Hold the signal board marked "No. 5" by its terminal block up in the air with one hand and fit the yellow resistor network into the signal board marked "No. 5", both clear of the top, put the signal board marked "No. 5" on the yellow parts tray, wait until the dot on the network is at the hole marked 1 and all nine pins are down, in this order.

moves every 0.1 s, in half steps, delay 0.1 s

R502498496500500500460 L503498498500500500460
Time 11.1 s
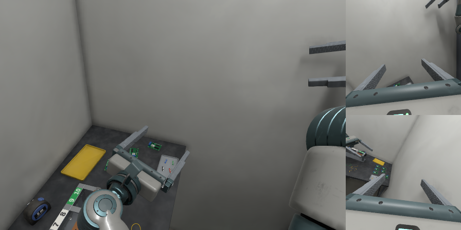C536 R607553403420541544529461588128e680607384 L506606365545510589587516454128e526615238

R492498486498494501460 L500510507496498500460
R474496471496486505460 L495530519489496502460
R450492450495474507460 L490558538481494504460
R429490435494462510460 L483584558474492506460
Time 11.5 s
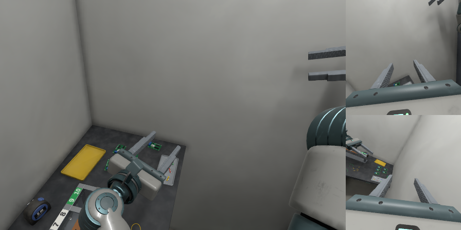C536 R605552401418540541526463589064e679607384 L506609367544513589588515454058e526615239

R418484423498454513478e466510485 L480604572466490506469
R418480418503450512500e487506494 L477618580462488506500
R427474418508450514500e493504495 L477626583460486507500
R439470420514450515500e483506491 L478626585458486508500
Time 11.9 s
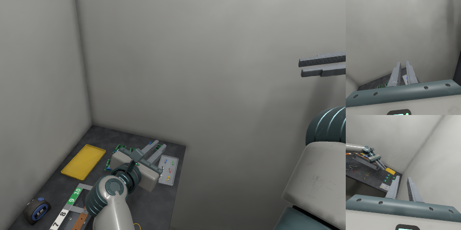C536 R592550390409536520506464593028e673608382 L503625378539529587590510456017e517613243

R447468422517450518500 L475628584459486510500e420492577
R455466427522452517500 L475626584458486508500e422496589
R462466432524456518500 L473624581459486510500e432502598
R469466435527458519500 L475618577461488509500
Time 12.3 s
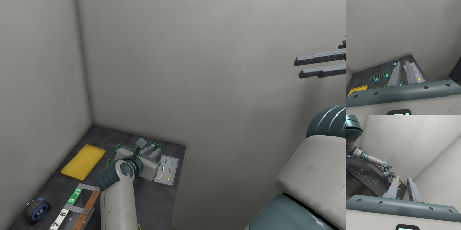C536 R583546379404527498485455588028e670609381 L499645392532548581592504461017e505612254

R478468443527462519500 L478600566466488508500
R483472452526468517500e494502497 L484578551474490506500
R492478466520478514500e504498502 L489550532481494504500
Re506498503 L495526515
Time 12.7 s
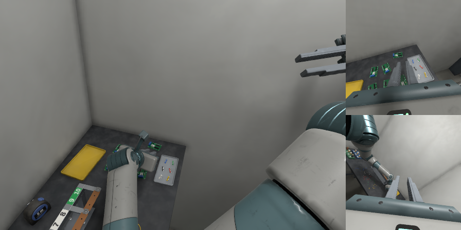C536 R579542371404520482474442577028e667609380 L495661403526563573594501466017e497613269

hold
hold
hold
L502498499
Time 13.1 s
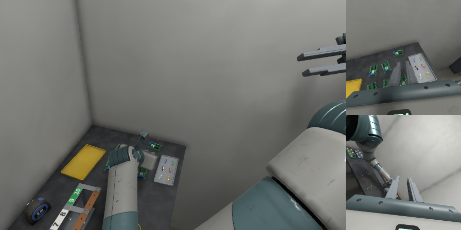C536 R578540369404518480473438574028e668609380 L495663404525565571594500467017e496613273

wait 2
L503496498
R504498495 L505494497
R506498494
hold
R504498495
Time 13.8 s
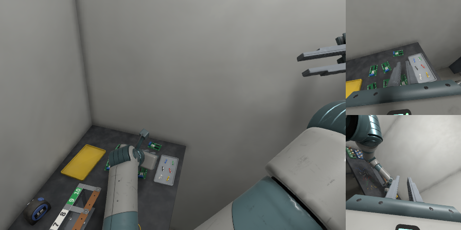C536 R579540369404518480473438574028e668609380 L495663404525565571594500467017e496613273

hold
hold
R496500486503494501500 L500500512498498501500
R489502474505488504500 L497504527
R480508458508478507500e500506496 L492506551497498502500
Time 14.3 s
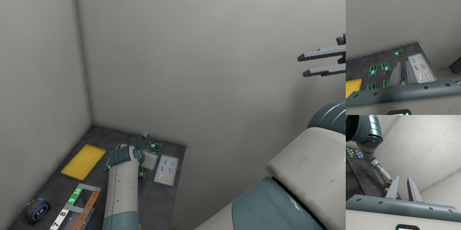C536 R578541368404518478472438573028e667609380 L495663405525566571594500467017e496614274

R473512446511472507500e509504499 L488510567497498502500
R468514438512464509500e502502499 L485512585497498502500
R466516430514462508500e483504491 L485514594494498501500
R464516426514460508500e474502492 L486518599494498501500
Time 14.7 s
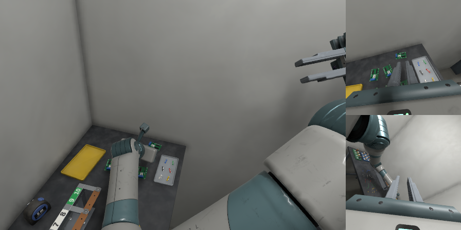C536 R575542361407516467465433566028e668610380 L493665414524567570595500468017e494615283

R465516423515460510500e485492502 L486522596495498503500
R467516427512462509500e487490505 L493530583497498502500
R472514435512466509500 L502538566
R479512448508472507500e480492502 L508536546
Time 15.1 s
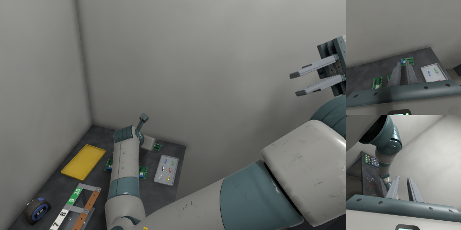C536 R568545349416515448455427551028e664609379 L491670430523569568595500468017e494618302

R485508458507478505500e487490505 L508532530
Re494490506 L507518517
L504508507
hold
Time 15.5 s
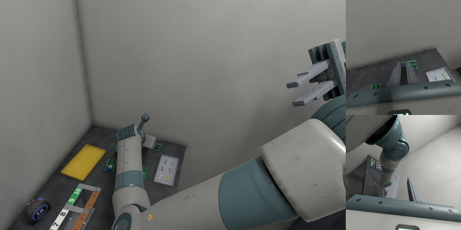C536 R565547344422515439452424543028e663608380 L492674435523569568595500469017e496620306

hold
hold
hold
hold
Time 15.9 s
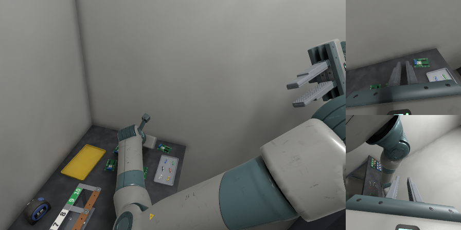C536 R565547343423515439451424542028e663608380 L492675436522569568595500469017e496620307

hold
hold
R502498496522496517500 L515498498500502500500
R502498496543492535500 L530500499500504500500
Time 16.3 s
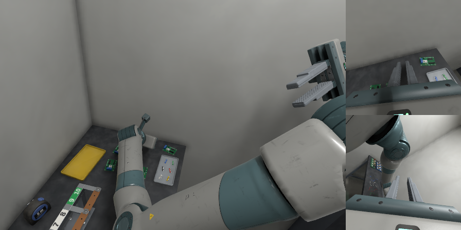C536 R565547343423515439451424542028e663608380 L492675436522569568595500469017e496620307

R502498496573486557500 L548500500500508500500
R502498496591482572500e514490513 L563500500500512500500
R502498496604478583500 L567500500500514500500
R503500498611478588500 L567502500500514500500
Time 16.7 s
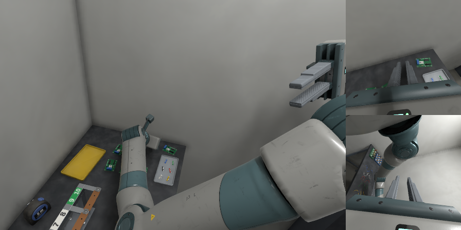C536 R565547343422515439471405514028e663608380 L498676436525569568594500466017e498621307

R503500498612478590500 L555506498
R502498496613478591500 L541508499500508500500
R502498496613478591500 L525514499
R502498496615478590500 L513518499
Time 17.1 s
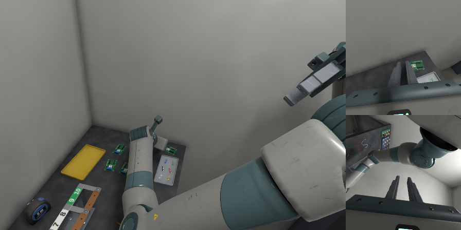C536 R565547343423515438518412456028e664607381 L506677436529570566592500460017e500622307

R502498499615478590500 L506520499
R503498498615478590500 L503518498
R502498496612478590500e506496506 L502516496
R502500496610480589500e516492512 L502520496
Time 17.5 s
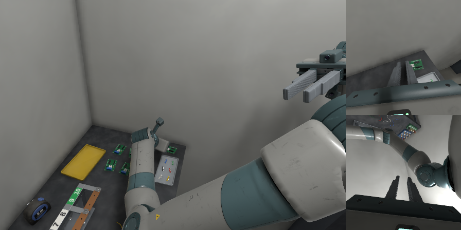C536 R565547343423515438556470423028e663607380 L508679436530569566591500459017e501623308

R500500500595482576500
R501500502577486561500 L501522497
R499498503551490540500
hold
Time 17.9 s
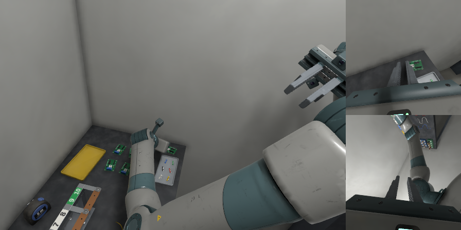C536 R565547343423515438561542433028e665606382 L508679436530568566591499459018e501624308

hold
hold
hold
hold
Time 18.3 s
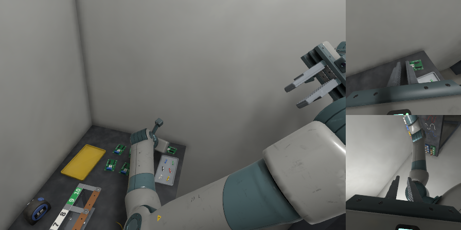C536 R565547343423516438560551438028e665606382 L508679436531568566591499459018e501624308

hold
hold
hold
R499500503
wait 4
L502506496
L502494496
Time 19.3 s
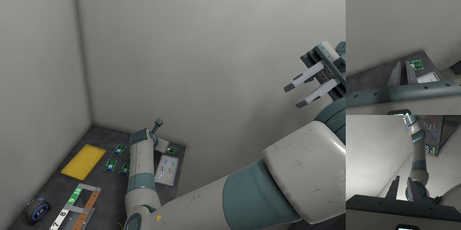C536 R565547343423516438560551438028e665606382 L508679436531568566591499459018e501624309

L505490497
L509488495498498504500
L517488493499494503500
L521492492501492502500
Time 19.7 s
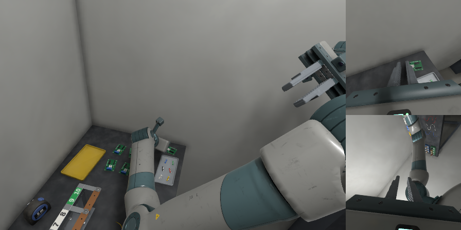C536 R564547344423516438560551438028e665606382 L508679436530570565591499459017e501624308

L521500492
L516508495
L508516498500498500500
L503518498
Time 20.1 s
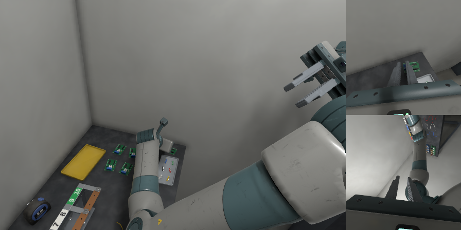C536 R565547343423516438560551438028e665606382 L511678435527570567593500462017e503625306

L502516499
R502498496 L503512498
hold
L503504498
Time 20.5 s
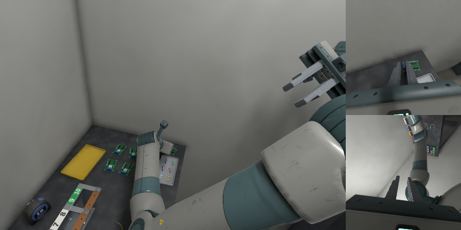C536 R565547344423516438560551438028e665606382 L511681436527570567593500462017e504626306

L501504497
hold
hold
L501500497e495496503
L501498497498500501483
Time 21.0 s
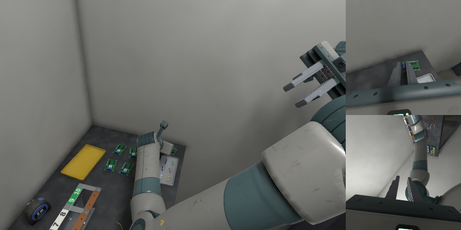C536 R565547344423516438560551438028e665606382 L511681436527569567593500462017e504626306

hold
hold
hold
hold
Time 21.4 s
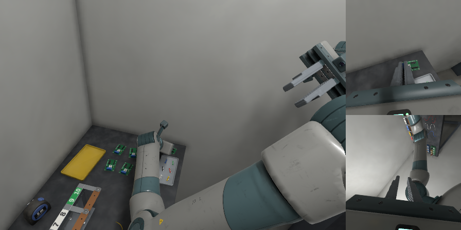C536 R565547344423516438560551438028e665606382 L511681436527570567593500462007e503626306

hold
R497510499503498505500 L501478495
R489526502509494511500 L499458491499500503500
R474550506517492520500 L494428482499506510500
R462570510522492526500 L489410469497512518500
R451586515527494531500 L482392457494522529500
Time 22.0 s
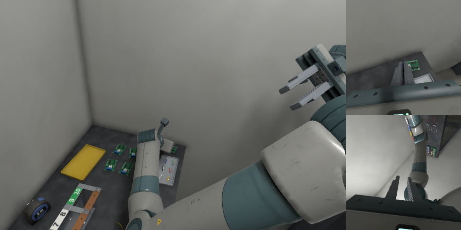C536 R563550344423514437559556441028e664609380 L511677435526570566593501462007e501624305

R446594515530498531500 L478382450491526536500e413416490
R445594516533502529500 L476374447488530539500
R445592516535506528500 L476370447486532540500
R448588514537508524500 L477370444485534539500
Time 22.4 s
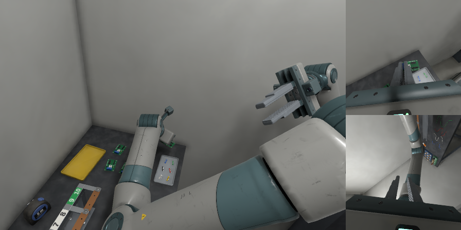C536 R555564347423511437549573452028e663617371 L507660428521577561586515451007e490613302

R450584513539510523500 L477372444484536537500
R453580511542510520500 L480388449484536537500
R455576510541512518500 L483410459484540537500
R456572512541510515500e495516475 L491442473492556542500
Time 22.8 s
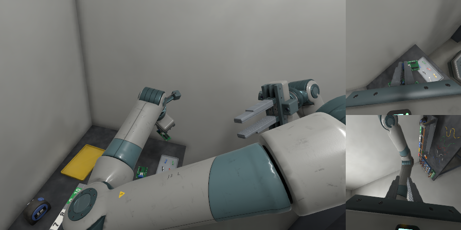C536 R545579350419513444536588469028e663623364 L503639419513586550569528433007e474591304

R459568513543510514500e494514478 L494468485499576547500
R460564514544510512500 L500486493508598553500
R462562515544510512500 L500494496511614558500e466412508
R464558514544510509500 L502496496513624562500
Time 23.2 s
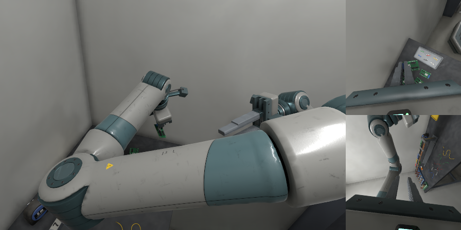C536 R539589352415518450528595485028e663625361 L502634417510589545536539415007e469581306

R466556517544508509500 L502496496514628564500
R469554518543508507500 L503496498515630565500
R470554520545508506500 L502498496515632565500
R470552520544506504500 L502498496515632565500
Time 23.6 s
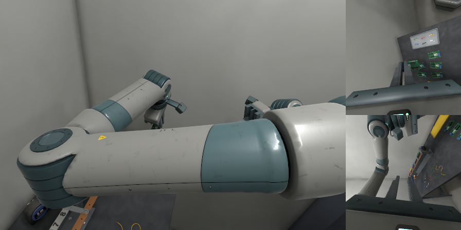C536 R533598355412524459523597507028e663625361 L502634417510589545463545419007e465567308

R471550522546506503500 L501496497515632565500
R472546523545506502500 L501496497516632567500
R476544526547506501500e490492506 L502496496516632567500
R476542526546504499500e488492507 L502496496516632567500
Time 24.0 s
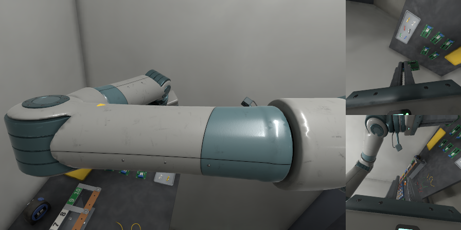C536 R528606358410531468522593529028e662625362 L502634417510589545408526470007e462554311

R478542526545504497500 L501496495515632565500
R479540528545504497500 L501496495515632565500
R480536530545504497500 L500498496515632565500
R481534532545502494500 L501498497516632567500
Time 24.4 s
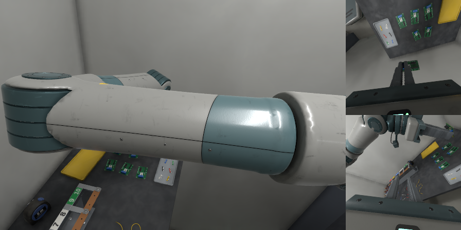C536 R524614363410539480523582553028e661623363 L502634417511589544413487547007e462546313

R482532533545502494500 L502498496516630567500
R483528535544502493500 L502496496516622563500
R486526536546502492500e481480516 L502494496512610556500
R486522536545500490500e478476518 L499478494504588546500
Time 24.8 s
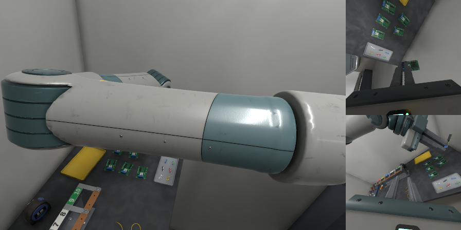C536 R521619369411545491526566571028e659620367 L502634417510589545471460587007e462545313

R486520536544500488500e478474518 L494456490497566539500
R487516538544500488500e475470521 L486430485490552534500
R489512541543500486500 L483410482486546531500
R492510542542500485500e478454538 L482398481483544531500
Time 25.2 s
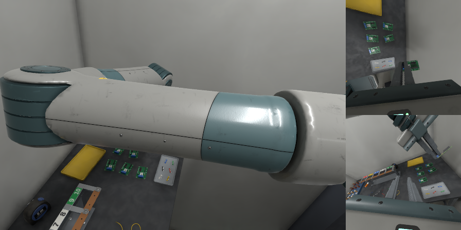C536 R518622374414550501529548583028e657617369 L501629416508591541510458590007e462544314

R493504543542498485500e479440552 L481392479482542529500
R493502543543498482500e476436551 L480390477481542527500
R495498547542498480500 L480394477480542525500
R500494551541500479500 L483406480483536522500
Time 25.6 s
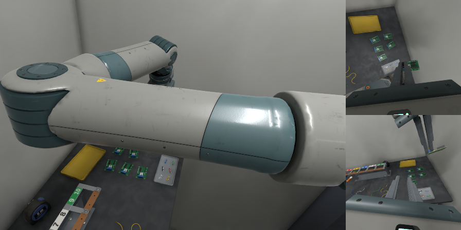C536 R517624382419556514532523592028e653607377 L497611413501595530540472587007e462548316

R503490549536502479500 L488426484485530518500
R505490536528502484500 L493450488
hold
hold
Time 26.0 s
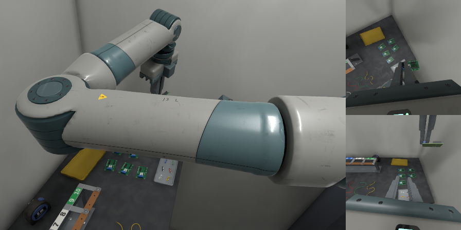C536 R516623389424561524533504594028e650601380 L495601411497597524554482582007e463553320

hold
hold
R502498499
hold
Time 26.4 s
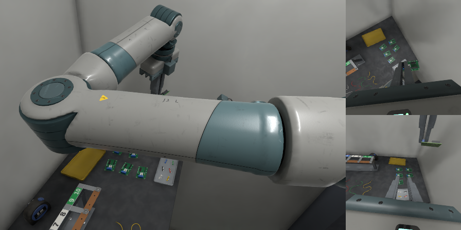C536 R517623390426561526533500594028e649600381 L495599411496597523556483581007e463554320

R502504499 L503504498
R501514497e495514499 L503514498e501522502
R502528496e495530499 L502528496e501536502
R502544496e495546499 L502542496e501552502
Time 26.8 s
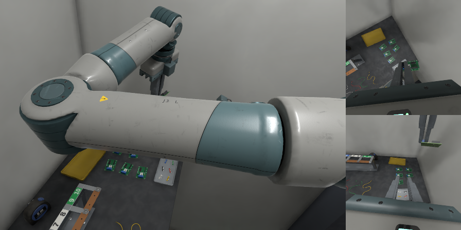C536 R516625390425561526533500594028e649601381 L495602411496597523556483581007e463556320

R503556498e496556498 L501556497e501558502
R502566499e498560497 L502566499e500562500
R502568499e498560497 L502568499e500562500
R502560496e496558498 L503560498e500560500
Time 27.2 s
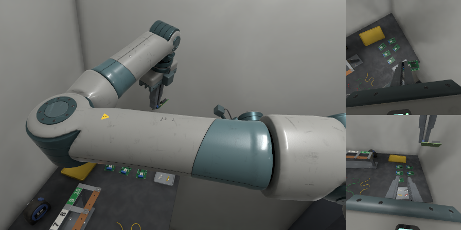C536 R516633390425561526533500594028e650608381 L495610411496597523556483581007e463562320

R502556496e497556499 L502554496e501560502
R502554496e496556500 L502552496500502500500e501560502
R503556498e496558500 L502556496e501562502
R502558499e496558500 L501558497e501564502
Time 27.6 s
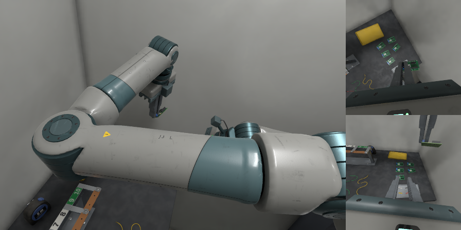C536 R516643390425561526533500594028e650617380 L495619411496597523556483581007e463571320

R502558499e496558500 L501558497e501564502
R502558499e496558500 L501556497e501564502
R502556496e496558500 L502556496e501566502
R502558496e496560498 L503556498e501566502
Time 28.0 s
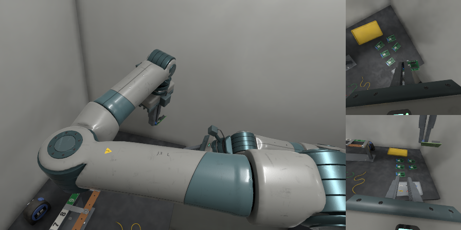C536 R516652390425561526533500594028e650627381 L495629411496597523556483581007e463580320

R502554496e496558498 L503554498e502564503
R502554499e496556498 L503554498e501560502
R502554499e496554500 L501554497e501558502
R502554499e496554500 L501554497e501560502
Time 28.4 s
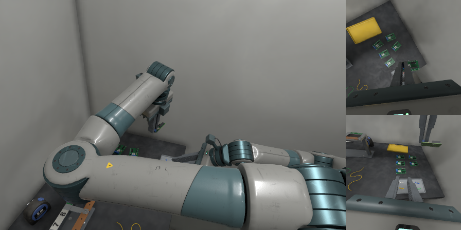C536 R516662390425561526533500594028e650638380 L495639411496597523556483581007e463591320

R502550496e496554500 L501550497e501562502
R502542496e495550503 L503542498e501562506
R502528496e495538503 L503528498e501548506
Re495520503
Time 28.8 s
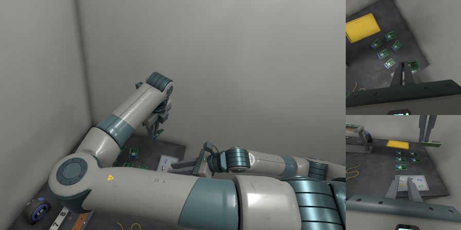C536 R516669390426561526533500594028e649646381 L495646411496597523556483581007e463600320

R502504499
hold
hold
R496508500
R488520503
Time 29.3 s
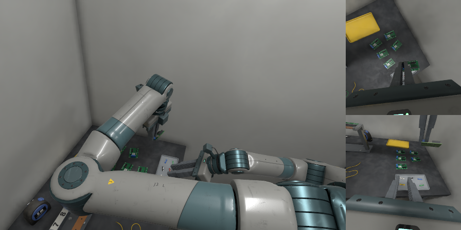C536 R516670390425561526533500594028e649647381 L495647411496597523556483581007e463601320

R484536505499500498500
R486546504e489502493
R491546501e493496500
R497540499e498494504
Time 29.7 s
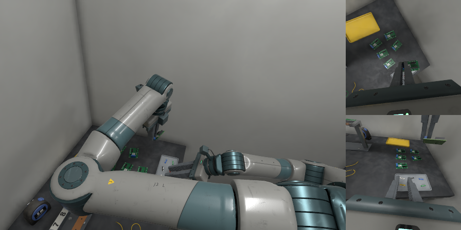C536 R514676391426562526533500594028e648647380 L495647411496597523556483581007e463601320

R500530500
R502520499
R502514499
hold
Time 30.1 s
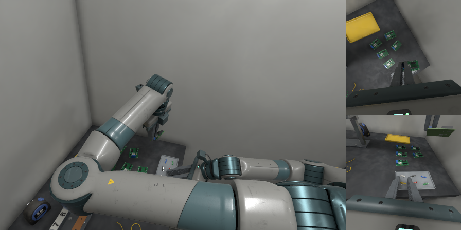C536 R513681391426562526533500594028e648647380 L495647411496597523556483581007e463601320

hold
R503502498
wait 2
R502502499500500500500
R502500499500500500472
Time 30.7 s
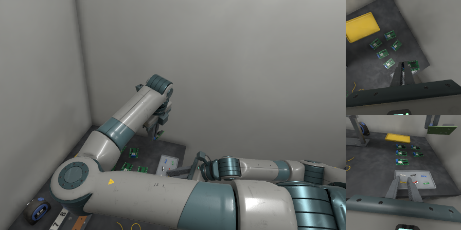C536 R514681391426562526533500594028e648647380 L495647411496597523556483581007e463601320

hold
hold
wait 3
R507482496 L508498498
R513464495 L514498501502502499500
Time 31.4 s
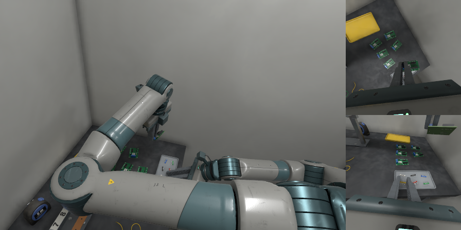C536 R513681391426561526533500594022e648648380 L495647411496597523556483581007e463601320

R518444499507504505500 L524498502502504499500
R522438506515508510500 L532498502502506499500
R521444513522512515500 L536500502501508497500
R521452520530516520500 L541500504501508497500
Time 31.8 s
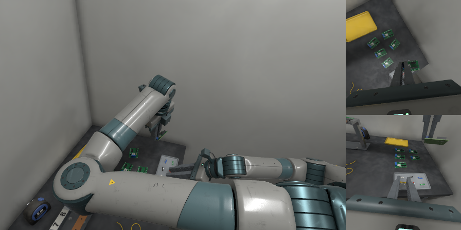C536 R516673392425557532536496593022e651647382 L499647411498597524558482579007e464604322

R520458526534518522500 L547500505502510496500
R521460527537520524500 L552500506502510496500
R522458526536520525500e518556459 L558500508502512496500
R525456527536520525500e519558457 L560500507501512495500
